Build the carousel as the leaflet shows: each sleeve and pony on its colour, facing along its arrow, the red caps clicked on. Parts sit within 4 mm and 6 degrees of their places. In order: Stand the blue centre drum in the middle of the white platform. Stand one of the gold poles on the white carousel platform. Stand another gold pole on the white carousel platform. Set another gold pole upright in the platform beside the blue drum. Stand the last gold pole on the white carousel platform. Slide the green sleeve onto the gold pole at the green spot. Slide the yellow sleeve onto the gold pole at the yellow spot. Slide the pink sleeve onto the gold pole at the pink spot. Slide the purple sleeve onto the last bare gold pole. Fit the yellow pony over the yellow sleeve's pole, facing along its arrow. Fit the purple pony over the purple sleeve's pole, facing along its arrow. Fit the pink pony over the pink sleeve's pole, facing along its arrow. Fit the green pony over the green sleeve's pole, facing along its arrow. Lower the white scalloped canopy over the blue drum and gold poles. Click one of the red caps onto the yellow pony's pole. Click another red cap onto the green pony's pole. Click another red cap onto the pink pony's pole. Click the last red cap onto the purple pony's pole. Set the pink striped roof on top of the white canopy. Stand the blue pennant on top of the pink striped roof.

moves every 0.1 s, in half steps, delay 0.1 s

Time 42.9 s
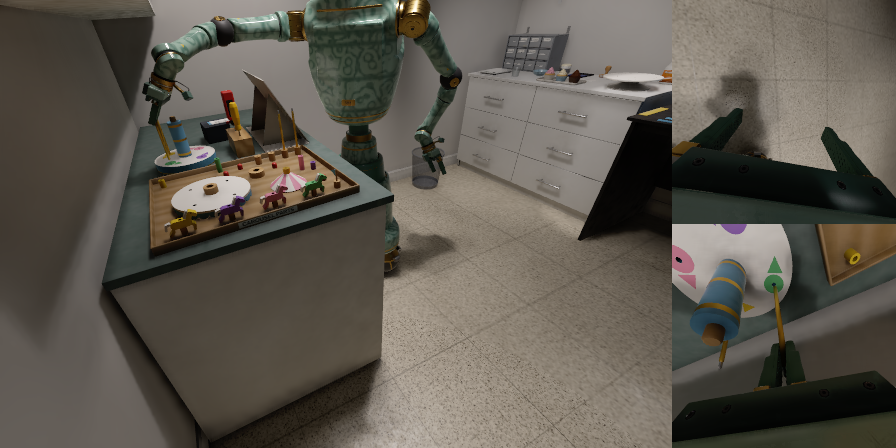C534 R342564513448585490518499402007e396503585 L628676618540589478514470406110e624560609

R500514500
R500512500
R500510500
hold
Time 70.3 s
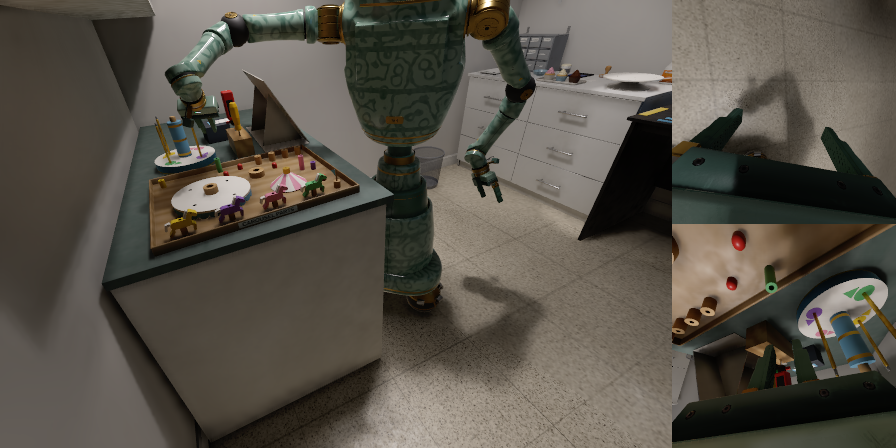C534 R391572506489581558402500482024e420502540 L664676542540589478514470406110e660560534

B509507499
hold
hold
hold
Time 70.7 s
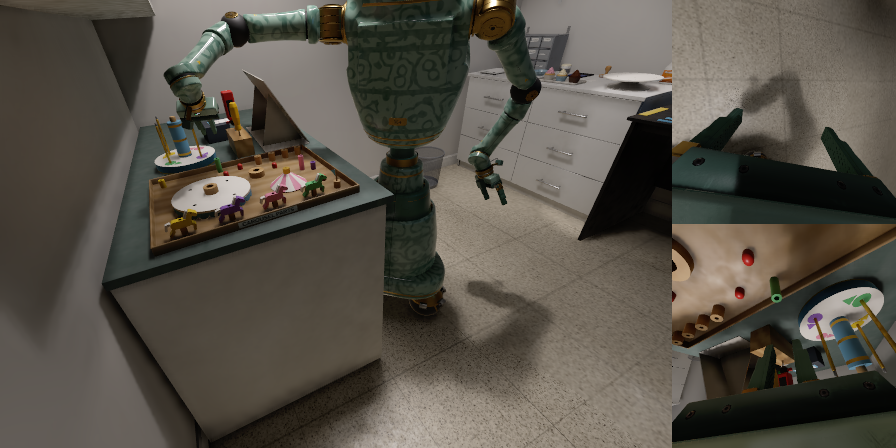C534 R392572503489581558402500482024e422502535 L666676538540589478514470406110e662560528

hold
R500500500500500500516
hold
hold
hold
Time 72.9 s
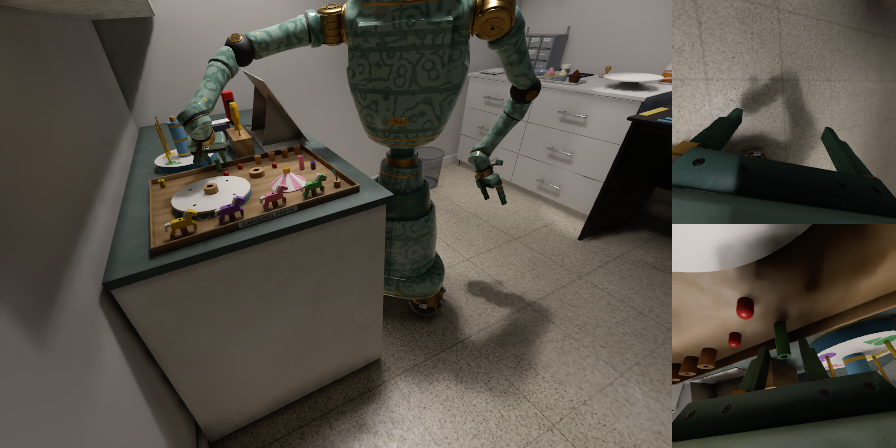C534 R392598501489581558402500482040e425516526 L666676538540589478514470406110e662560529

R500500500500500500495
hold
R500498500500500500495
hold
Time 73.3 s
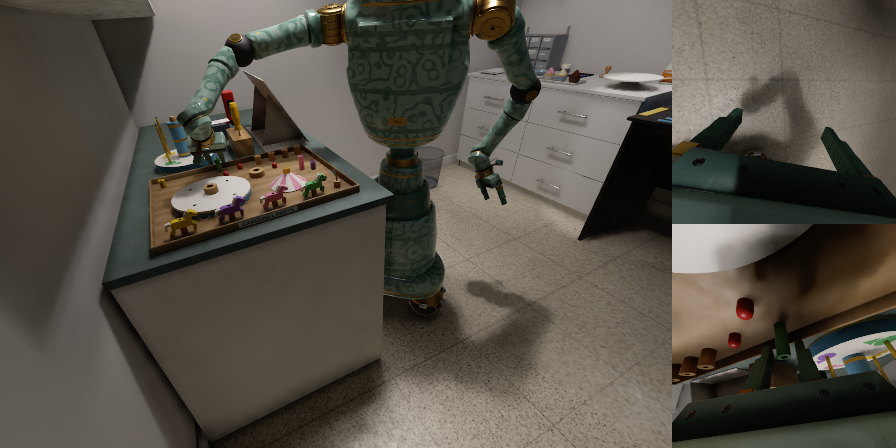C534 R392598501489581558402500482030e425516526 L666676538540589478514470406110e662560529

R500498500500500500495
hold
R500500500500500500495
hold
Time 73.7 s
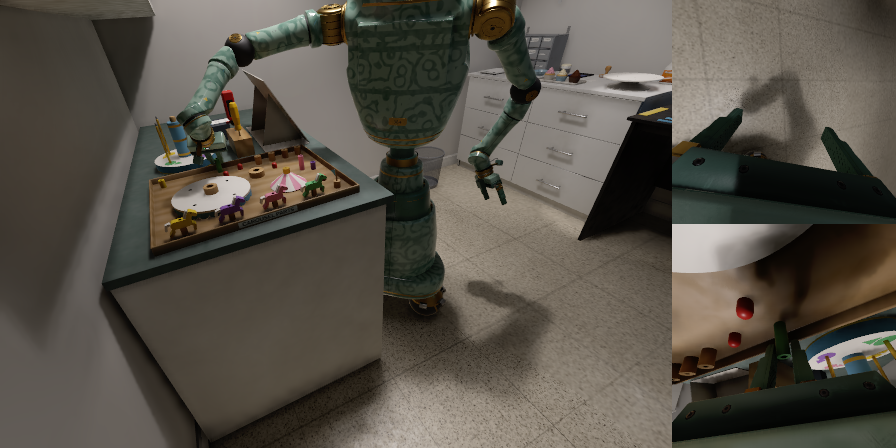C534 R392598501490581558402500482017e425516526 L666676538540589478514470406110e662560529

R502500501500500500495
hold
R499496502
R494480500500498500500
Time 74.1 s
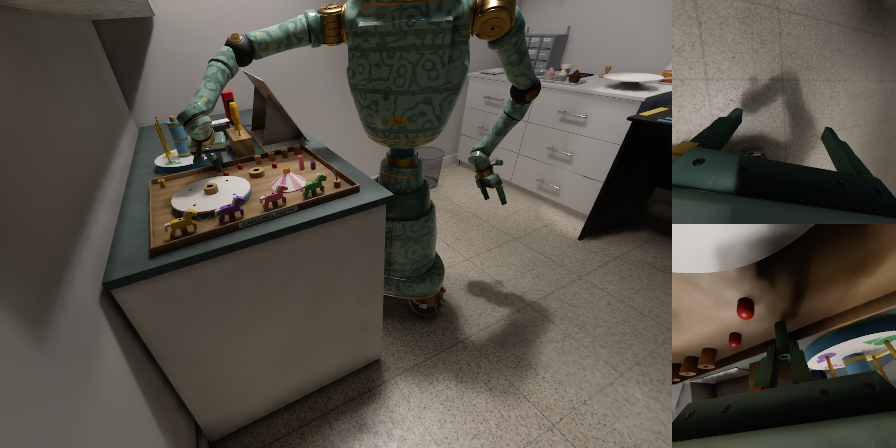C534 R392598501489581558402500482016e425516526 L666676538540589478514470406110e662560529

R487456499500496500500
R468430498500486500500
R445414498500476500500
R425408498500466500500
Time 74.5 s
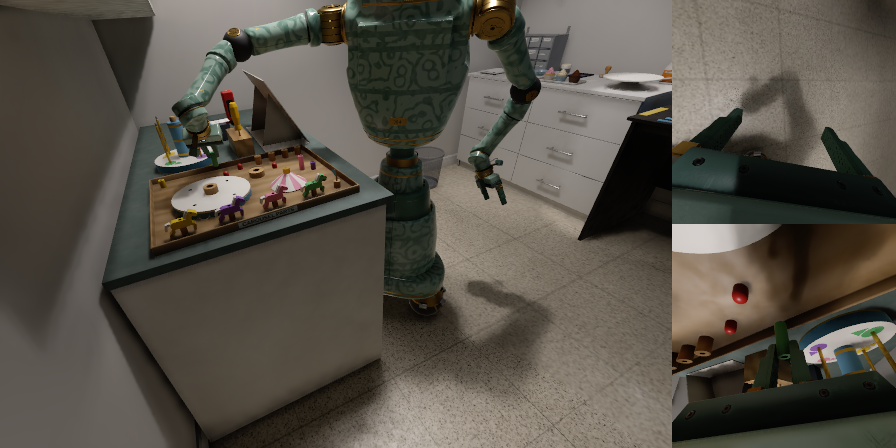C534 R389589501487581557403500477016e424511528 L666676538540589478514470406110e662560529

R414410500502460501500
R407416502502454501500
R403420505501452503500
R403422511499452502500
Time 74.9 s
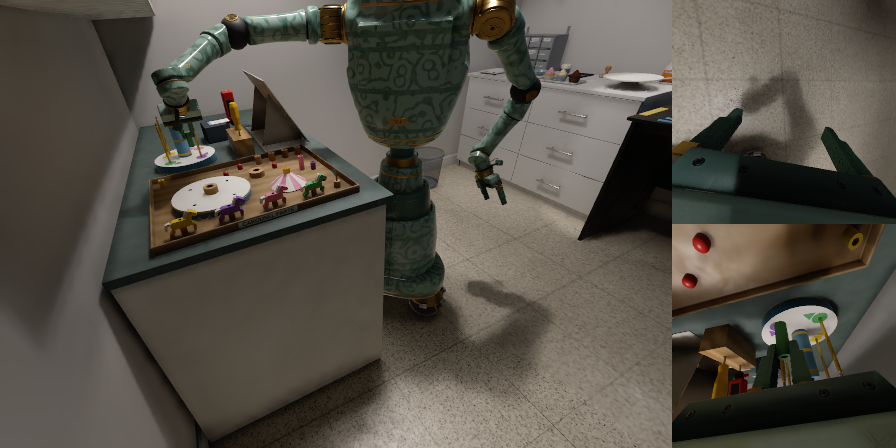C534 R369569501470581550415500448016e422501533 L666676538540589478514470406110e662560529

R404422520499452502500
R411430535499456502500
R419442552499464502500
R439462555499476502500
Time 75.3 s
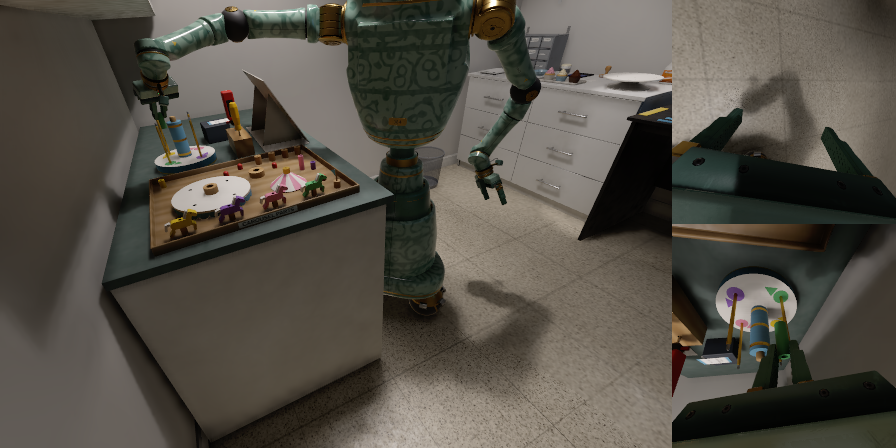C534 R350554506455581537436499423016e421498542 L666676538540589478514470406110e662560529

R464482548502486501500
R483494528502492501500
hold
R499500502
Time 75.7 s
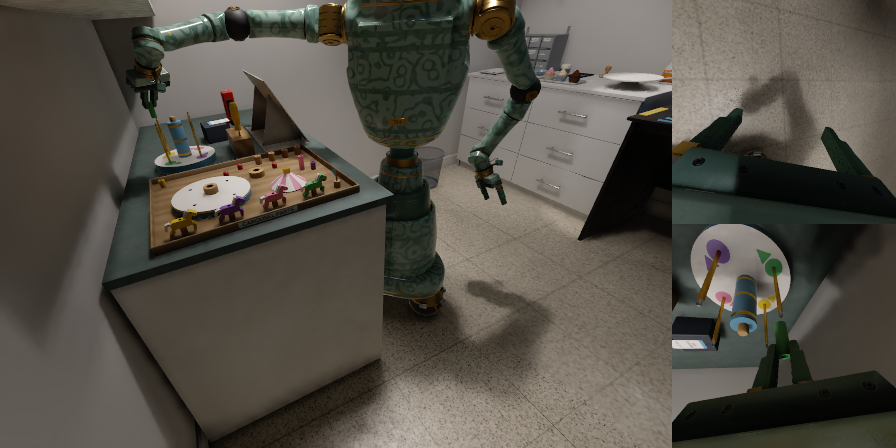C534 R343550514451581533443499418016e421498547 L666676538540589478514470406110e662560529

hold
hold
R500504500
R496510499
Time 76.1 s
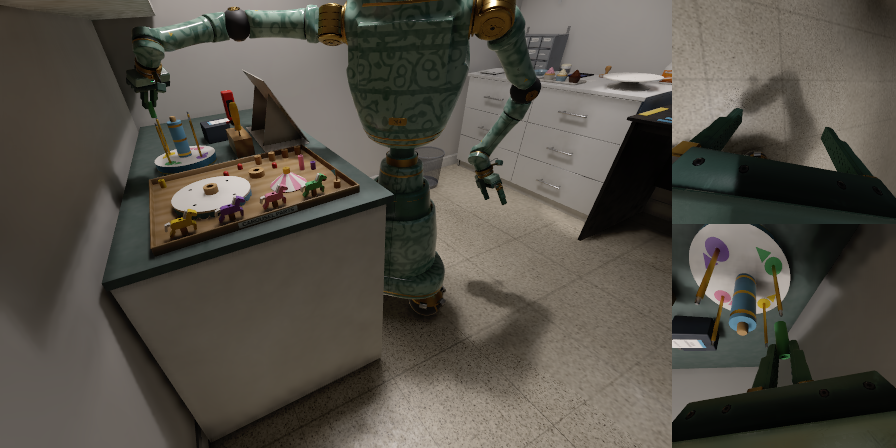C534 R343550514451581533444499417016e421498547 L666676538540589478514470406110e662560529

R497514497
R497516497499500502500
R498514499
R498512499
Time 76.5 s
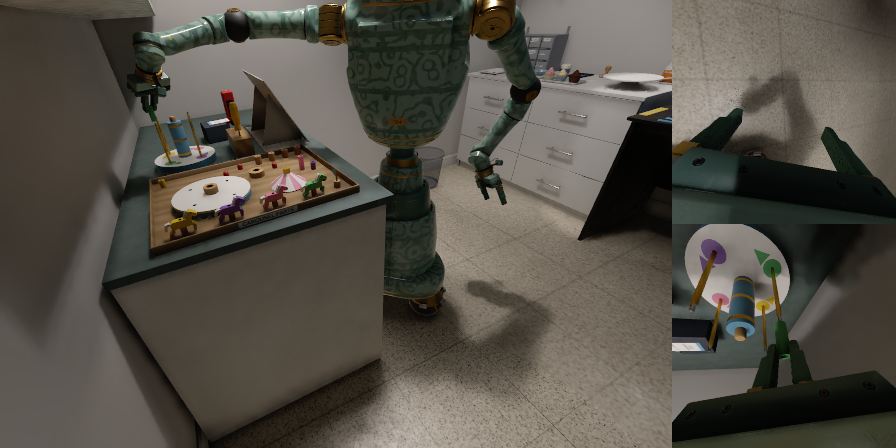C534 R342554514450580533443499418016e421499546 L666676538540589478514470406110e662560529

R500510500
R500510500
hold
hold
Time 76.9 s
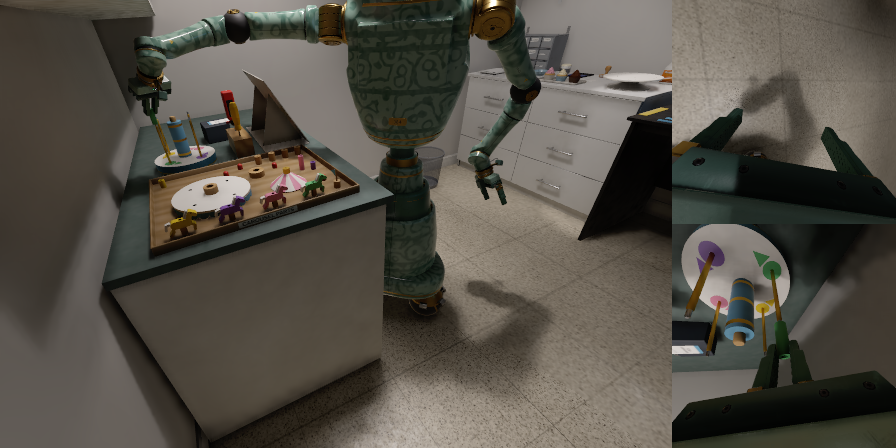C534 R342556514450580533443499418016e421500545 L666676538540589478514470406110e662560529

hold
hold
R500506500
R500516500
R500524500
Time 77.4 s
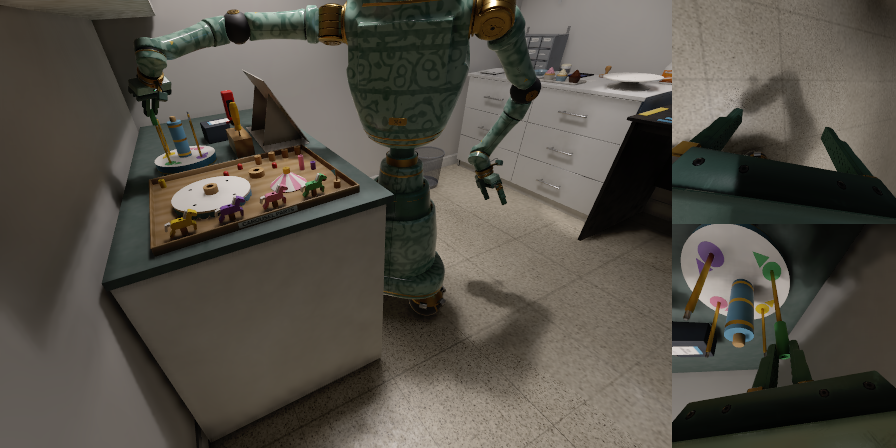C534 R342557514450580533443499418016e421500545 L666676538540589478514470406110e662560529

R502530501
R502540501
R499548502
R499558502
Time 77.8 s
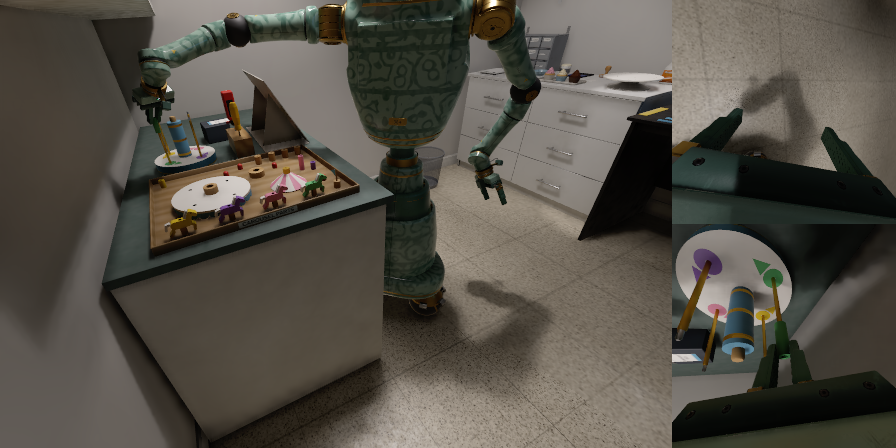C534 R342564514451580533443499418016e421502544 L666676538540589478514470406110e662560529

R500566500500500500500
R501570498
R500568500
R500564500
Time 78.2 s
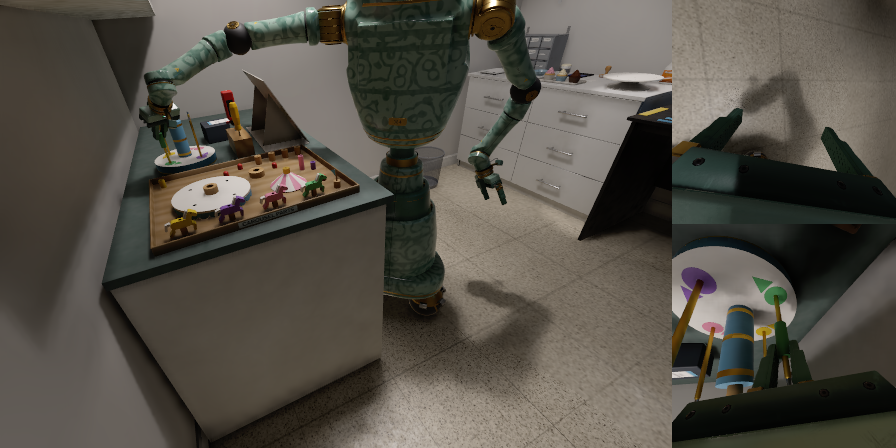C534 R342578514451580533443499418016e421508539 L666676538540589478514470406110e662560529

R500558500
R500548500
R500534500
R500518500
